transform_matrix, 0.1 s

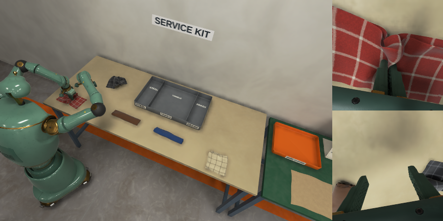R 526 -261 153, 26 0 -97, 69 70 18, 70. L 482 -25 14, 1 1 -100, 3 100 1, 3. Base. Camera -287 -1095 1287, 60 17 -78, 35 -93 7
right matrix: -0.681 0.686 0.256 0.526 0.709 0.705 -0.003 -0.261 -0.183 0.180 -0.967 0.153; gripper: 0.070
left matrix: -0.999 0.032 0.010 0.482 0.032 0.999 0.006 -0.025 -0.010 0.007 -1.000 0.014; gripper: 0.003
base: 0.000 0.000 0.000

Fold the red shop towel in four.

right matrix: -0.681 0.686 0.256 0.526 0.709 0.705 -0.003 -0.261 -0.182 0.180 -0.967 0.153
left matrix: -0.999 0.032 0.008 0.481 0.032 0.999 0.009 -0.025 -0.008 0.010 -1.000 0.019; gripper: 0.000
